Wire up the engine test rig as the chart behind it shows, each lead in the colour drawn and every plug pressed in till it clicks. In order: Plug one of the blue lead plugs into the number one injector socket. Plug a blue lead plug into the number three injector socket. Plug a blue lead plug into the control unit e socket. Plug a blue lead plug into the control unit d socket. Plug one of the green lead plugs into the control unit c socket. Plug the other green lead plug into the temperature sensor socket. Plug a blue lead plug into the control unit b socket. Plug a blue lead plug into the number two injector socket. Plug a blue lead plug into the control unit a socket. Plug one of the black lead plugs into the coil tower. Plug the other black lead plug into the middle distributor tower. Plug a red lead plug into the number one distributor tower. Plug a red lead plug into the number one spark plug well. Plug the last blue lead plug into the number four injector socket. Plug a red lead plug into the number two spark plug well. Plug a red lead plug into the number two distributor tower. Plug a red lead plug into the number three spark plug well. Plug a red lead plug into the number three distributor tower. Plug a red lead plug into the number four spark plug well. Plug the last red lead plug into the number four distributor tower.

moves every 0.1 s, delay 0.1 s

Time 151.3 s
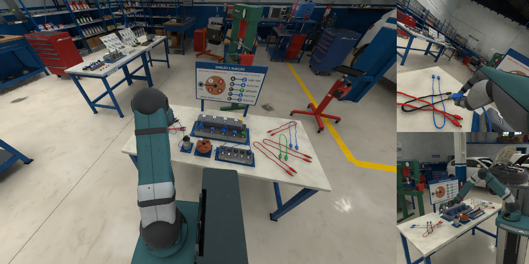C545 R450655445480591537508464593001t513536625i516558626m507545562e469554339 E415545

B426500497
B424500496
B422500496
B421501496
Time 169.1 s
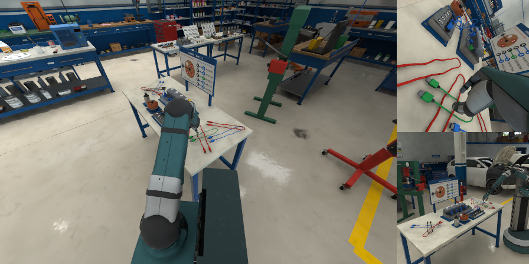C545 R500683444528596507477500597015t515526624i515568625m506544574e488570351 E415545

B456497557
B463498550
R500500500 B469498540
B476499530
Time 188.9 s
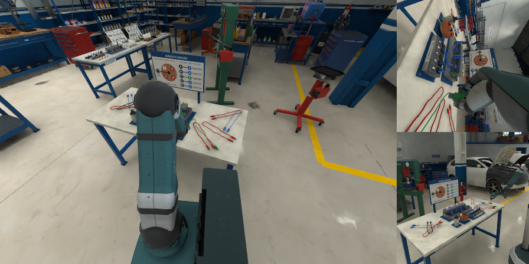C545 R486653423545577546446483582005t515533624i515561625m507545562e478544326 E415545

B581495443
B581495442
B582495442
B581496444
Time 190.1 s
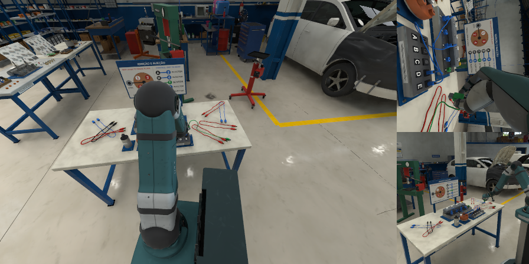C545 R486653423545577546446483582005t515533624i515561625m507545562e481544326 E415545

B571497452
B569497453
B567497454
B565497454
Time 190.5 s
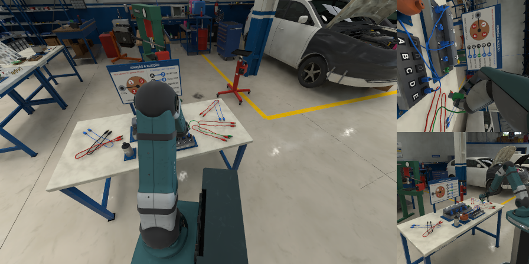C545 R486653423545577546446483582005t515533624i515561625m507545562e478544326 E415545

B563497457
B560498459
B558498461
B556498462
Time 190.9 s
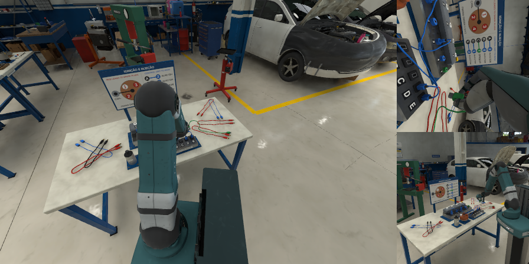C545 R486653423545577546446483582005t515533624i515561625m507545562e478544326 E415545

B553498463
B549498466
R500500500 B546499469
B544499471
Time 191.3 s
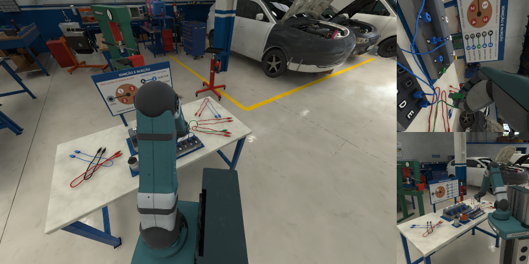C545 R486653423545577546446483582005t515533624i515561625m507545562e480544326 E415545

B541499472
B537499474
B534499478
B531499480
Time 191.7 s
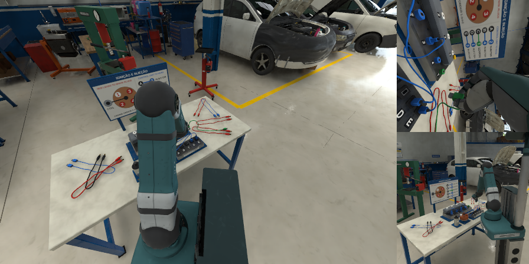C545 R485653423545577546446483582005t515533624i515561625m507545562e478544326 E415545

B527500482
R499500500 B523500485
B520500486
B517500487
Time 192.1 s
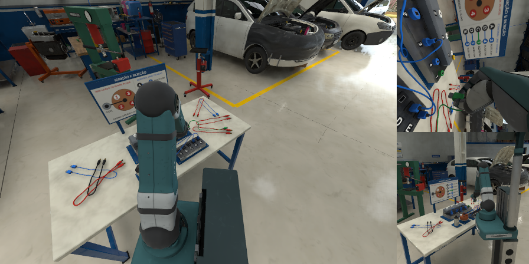C545 R485653423545577546446482582005t515533624i515561625m507545562e478544326 E415545

B513500490
B509500492
B506500494
hold
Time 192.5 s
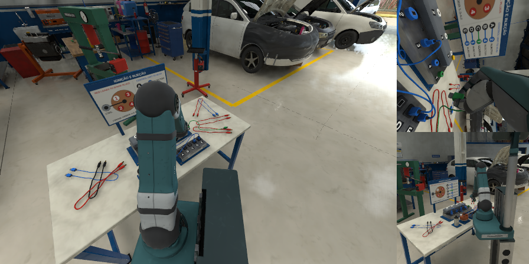C545 R485653423545577546446482582005t515533624i515561625m507545562e478544326 E415545

hold
hold
hold
hold
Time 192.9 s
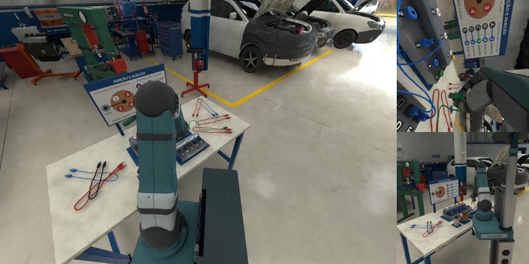C545 R485653423545577546446482582005t515533624i515561625m507545562e478544326 E415545

hold
hold
hold
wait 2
R500501498500499499500
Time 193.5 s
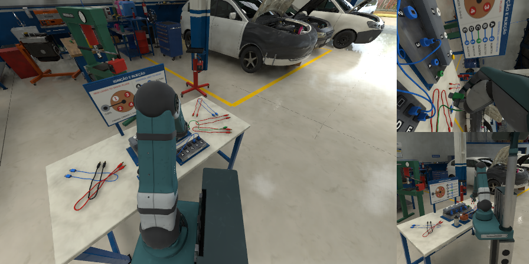C545 R485653423545577546446482582005t515533624i515561625m507545562e478544326 E415545

R501510490502496493500
R501521482504492487500
R501535481504492486500t500514496i502487496
R501543485503494488500t500513496i502488496
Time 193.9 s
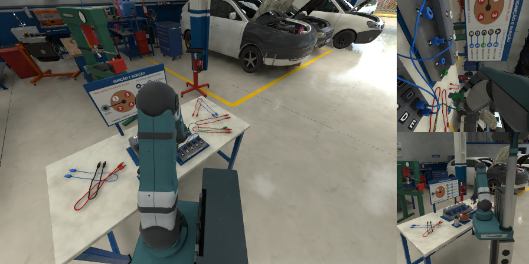C545 R486661418551568553437488577005t515533624i515561625m507545562e478547331 E415545

R501542491502496493500
R501535496501498496500
R500527498
R500520499
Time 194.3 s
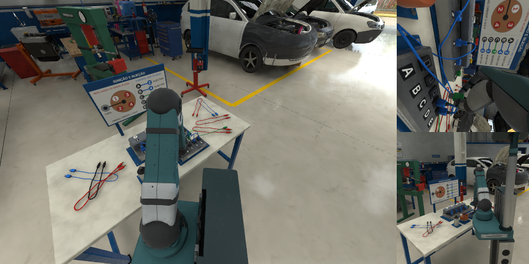C545 R486676416554563556433491574005t515533624i516561625m507545562e478557342 E415545

R500512500
hold
hold
hold
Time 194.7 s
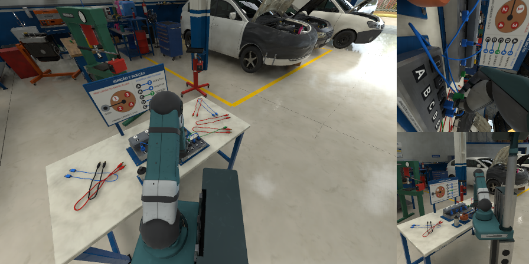C545 R486679416554563556433491574005t515533624i516561625m507545562e478560344 E415545

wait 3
R500504500501501501500
R500509500501501502500
R500510500
R500507500
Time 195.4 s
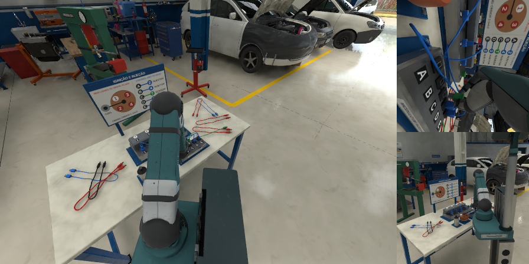C545 R486681416553564556434489575005t515533624i516561625m507545562e479562346 E415545

R500505500
R500504500
R500504500
R500504500
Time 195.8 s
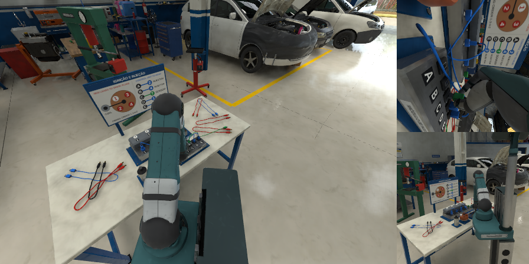C545 R486683416553564556434489575005t515533624i516561625m507545562e479563347 E415545

R500503501497500500500
R500502502495500501500
R501501500498502503500
R501502498504503505500t503514496i502486496
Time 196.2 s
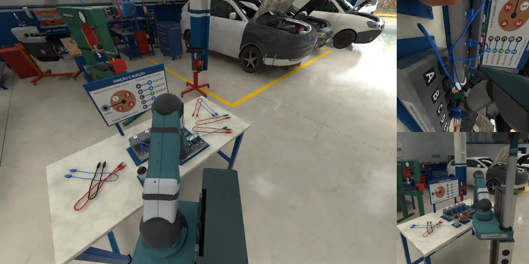C545 R486684416553566553435492575005t514533624i515561625m507545562e479563347 E415545

R500503497507501501500t504517495i503484494
R499504497507498496500t503519494i503481493
R498504499501496493500t504521492i504478491
R498503501496496493500t504524491i504476490
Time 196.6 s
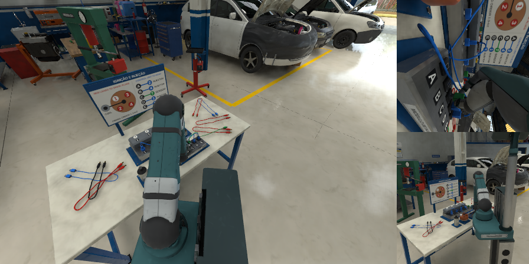C545 R486684415553562558435485575004t514534624i515561625m507545562e479566349 E415545

R500502501496499498500t505526489i505474488
R501503500498502503500i502473488
Ri498473487
Ri503473488
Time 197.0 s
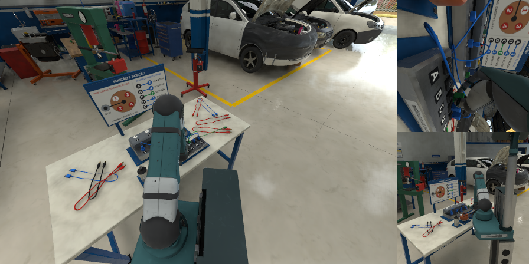C545 R486685416553563556434490574004t513535624i516561625m507546562e479565349 E415545

hold
hold
R500499501496501502500t507522492i504478491
R500498501492502504500t507518494i503482493
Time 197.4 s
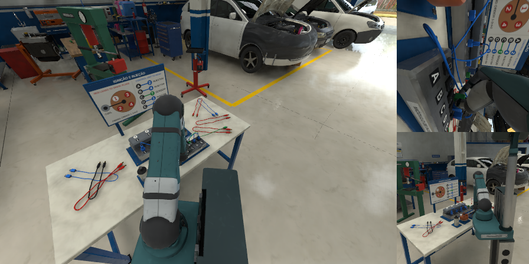C545 R486685416553563556434490574004t513534624i515561625m507546562e479565349 E415545

R500497502490503505500t507516495i503484494
R500497502491503505500t506510497i502490497
R500498501494502503500t505508498i501493498
Rt504509498i501492498
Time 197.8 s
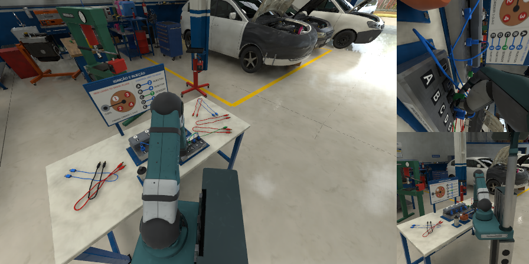C545 R486685416551573546437495578005t515533624i516560625m507546562e479561345 E415545

Rt504511497i501491497
Rt504512497i501490497
R500500500t504516495i502486495m500499501
Rt505526490i504477491
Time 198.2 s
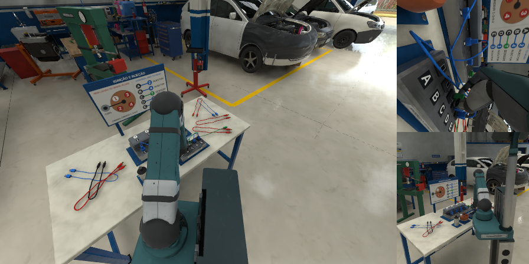C545 R486685416551574544438496578005t515533625i516560625m507545563e479560345 E415545

Rt506532485i506471486
R500503499t505529488i502473487
R500505498t505529487i500469484
R500505499t506523491i503476490m500501499
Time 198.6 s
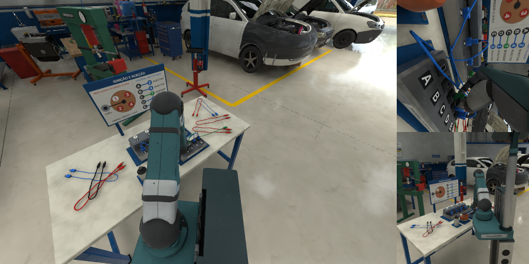C545 R486685416551574544438496578003t514534624i515561625m507545563e479561345 E415545

R500507500
R500508499t508527489i504473488
R500510498t508529487i501469485
R500511499t508530486i502468484
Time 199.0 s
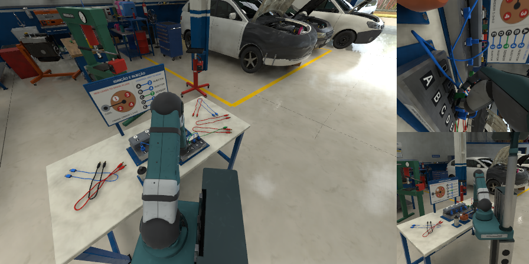C545 R486686416551574545438495578003t513535624i516561625m507545562e479562346 E415545

R501510500t510531486i506469485
hold
hold
R500504500t508524490i504476490
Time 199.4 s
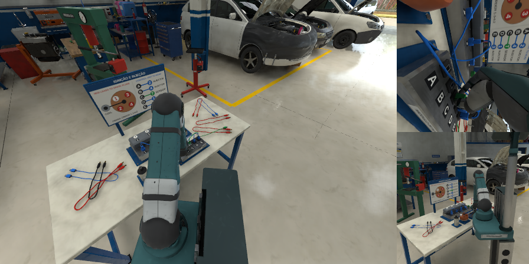C545 R486687416551573545438495578003t513535624i515561625m507545562e479563347 E415545

R500501500500500500500t503508498i501492498
Rt499499500i497501500
R499502499t498497500i493503500
Rt500495500i498504500
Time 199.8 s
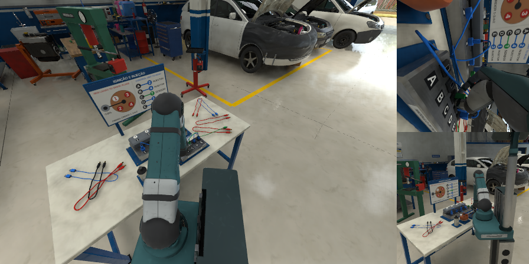C545 R486687415551573545438495578007t512533624i516563626m507545562e479562346 E415545

Rt502493500i499505499m500499505
R499498499t502495500m500498507
R497493498i500501499m500499508
R494480495500499500500t501500500i500499500m500500504
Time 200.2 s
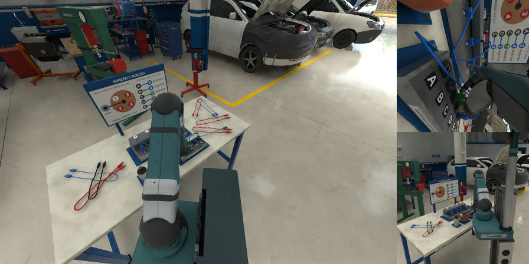C545 R486687415551574545438495578014t514527624i515568625m507544568e479562346 E415545

R492467493500498500500m500501503
R492460492m500500502
R494462493500499500500
R497476496m499500502
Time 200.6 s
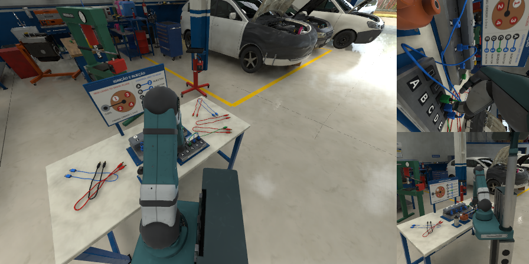C545 R482671412549573546436495576013t515527624i515567625m507544572e477550335 E415545

R499491499
Rm500500502
hold
R503497502
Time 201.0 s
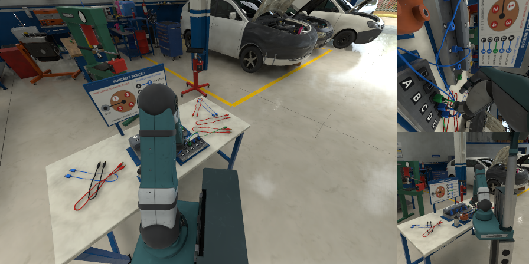C545 R482669412549574546436495576013t515527624i515567625m506544574e477548332 E415545

R516485513500503499500t501505499i501495499m500500499
R531474525500506499500t501500500i499500500m499500500
R544480535499508499500t501506499i501495499m500500499
R550495539499509499500t500499500i500501500m500500501
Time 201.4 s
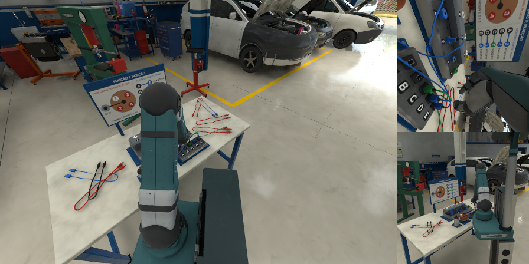C545 R493662421553573543441496581009t515530624i515564625m506544574e481547331 E415545

R552509541499508499500t500504499i500496499m500500499
R553514541500508498500t499497501i499502501m500500501
R552518539500507498500
R551520538500506499500
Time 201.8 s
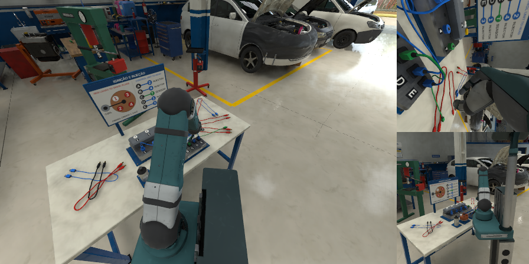C545 R512666435558573536449498586008t515530624i515564625m506544574e487554338 E415545

R551522539500506499500t500499500
R550523539500505499500
R550524538500505498500
R547523536500504498500
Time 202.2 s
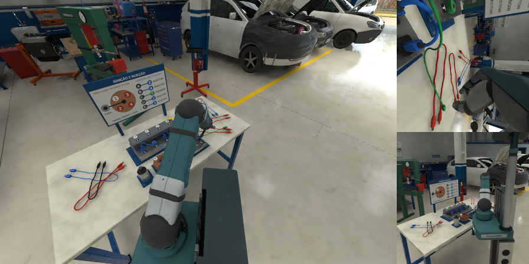C545 R532674450562573530457499590011t515528624i515565626m506544574e496569349 E415545

R530515523500503499500
hold
hold
hold
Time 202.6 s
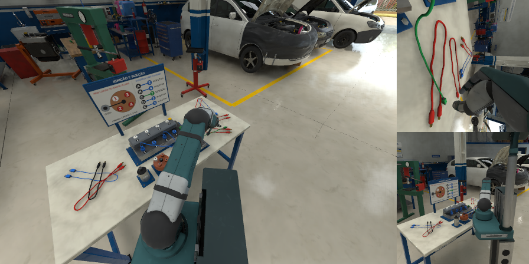C545 R543679458563572528460500592011t515528624i515565626m506544574e502582354 E415545

hold
hold
hold
R499501501
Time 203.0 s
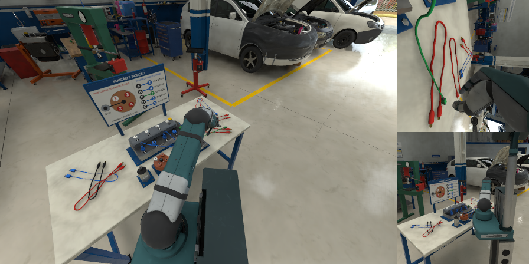C545 R543679458564572528460500591011t515528624i515565626m506544574e502582354 E415545

hold
hold
hold
R501500499 B499500501
B491500506
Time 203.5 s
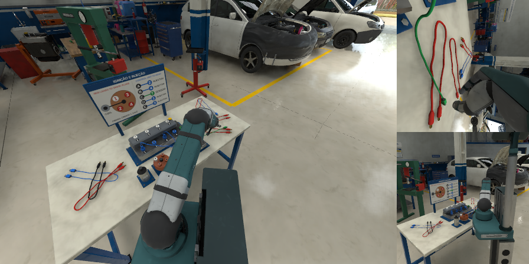C545 R543680458563572528459500591011t515528624i515565626m506544574e502583354 E415545

B477500515
B461499524
R502500500 B449499531
B443498535
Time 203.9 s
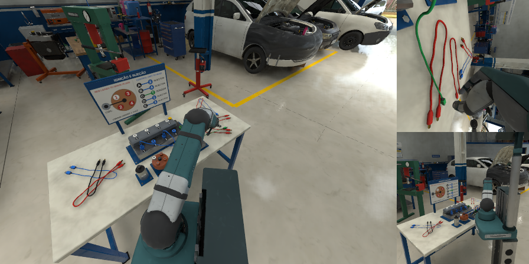C545 R543680458564572528460500591011t515528624i515565626m506544574e504583354 E415545

B443498535
B449498532
B459499524
B474499515
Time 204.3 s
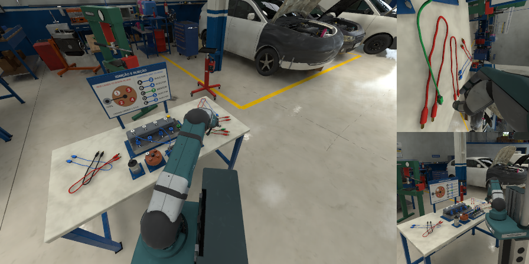C545 R542680458563572528459500591011t515528624i515565626m506544574e502583354 E415545

hold
hold
R499499500
hold
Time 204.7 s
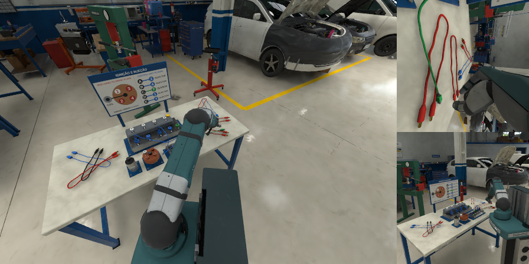C545 R543680458564572528459500591011t515528624i515565626m506544574e502583354 E415545

hold
hold
R506510508499501501500
R514521515499503503500
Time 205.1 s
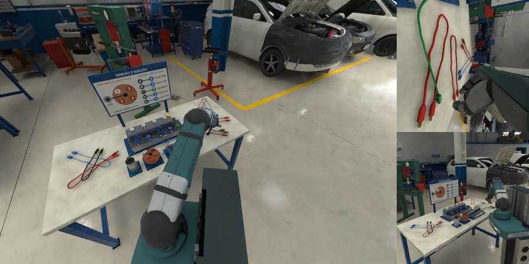C545 R543680459564572528460500591011t515528624i515565626m506544574e502585355 E415545

R517528519499504504500
R515526518499503503500
R511521514499502502500
R508517510499502502500
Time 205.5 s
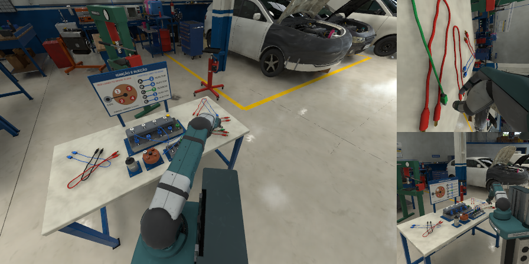C545 R549690465561575523464500593011t515528624i515565626m506544574e505601358 E415545

R504514506500501501500
R501512503
R500510501
R500509501
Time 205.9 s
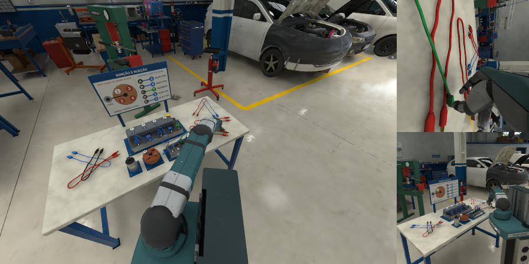C545 R551695468561576522465500594011t515528624i515565626m506544574e506607359 E415545

R499505503
R498503505
R497503506
R497504507500499500500
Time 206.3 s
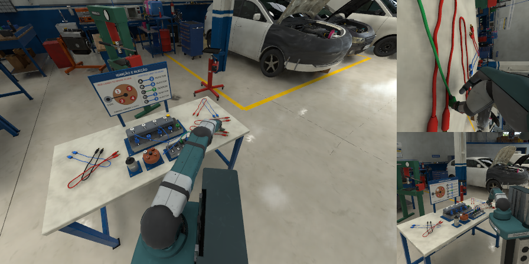C545 R551697469561576523465500594012t513528624i515565626m506544574e506610360 E415545

R496505506t503501501
R496507505
R498507501t505504500
R500508498t506506500
